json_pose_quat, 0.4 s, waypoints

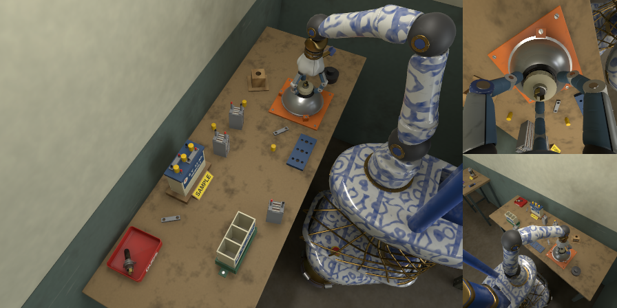R 421 -148 95, 0 0 -100, -50 86 0, 63, tips 0 -40 146, 35 20 146, -34 20 146. Base. Camera 253 745 1043, 25 -47 -85, -90 -44 -2
{"arm": {"position": [0.421, -0.148, 0.095], "rotation": [0.002, -0.260, 0.966, -0.001], "gripper": 0.063, "thumb": [0.000, -0.040, 0.146], "index": [0.035, 0.020, 0.146], "middle": [-0.034, 0.020, 0.146]}, "base": [0.000, 0.000, 0.000]}

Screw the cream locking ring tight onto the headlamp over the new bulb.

{"arm": {"rotation": [0.004, -0.447, 0.895, -0.004], "gripper": 0.043, "thumb": [0.000, -0.028, 0.146], "index": [0.024, 0.014, 0.146], "middle": [-0.024, 0.014, 0.146]}}
